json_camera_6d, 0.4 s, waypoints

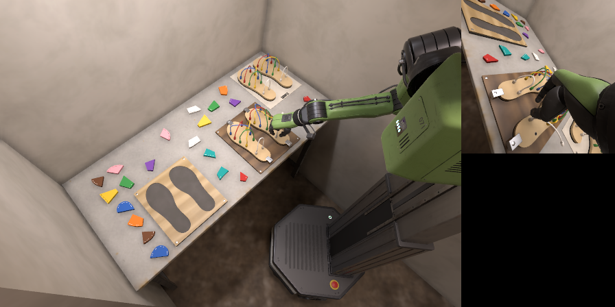R 195 -82 1198, -3 37 93, -98 -21 5, 8, tips 15 31 124, 15 63 125, 6 44 74, -10 40 66. Base. Camera 1105, 1 -49 -87
{"arm": {"position": [0.195, -0.082, 1.198], "rotation": [-0.210, 0.905, -0.370, -0.977, -0.206, 0.053], "gripper": 0.008, "thumb": [0.015, 0.031, 0.124], "index": [0.015, 0.063, 0.125], "middle": [0.006, 0.044, 0.074], "ring": [-0.010, 0.040, 0.066]}, "base": [0.000, 0.000, 0.000]}

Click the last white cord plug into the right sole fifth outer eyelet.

{"arm": {"position": [0.204, -0.077, 1.187], "rotation": [-0.147, 0.929, -0.339, -0.989, -0.140, 0.045], "gripper": 0.009, "thumb": [0.015, 0.030, 0.124], "index": [0.015, 0.064, 0.125], "middle": [0.006, 0.044, 0.074], "ring": [-0.010, 0.040, 0.066]}, "base": [0.000, 0.000, 0.000]}
